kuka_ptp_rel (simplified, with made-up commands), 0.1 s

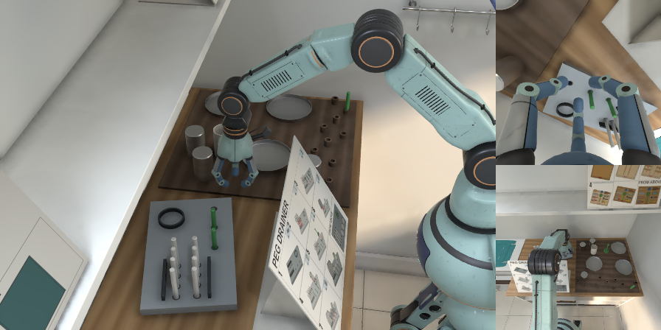R joints 3 36 84 0 52 -102, 575 -29 129, 4 -1 -100, -16 99 -1, 38, tips 0 -27 147, 23 13 146, -23 13 146. Torso joints 310. Base. Camera 328 1128 1148, 14 -76 -64, -99 -17 -2

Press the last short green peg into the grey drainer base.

PTP_REL {A1 2.40, A2 -1.26, A3 2.22, A4 0.60, A5 -0.85, A6 -2.11}
GRIP(37.4)
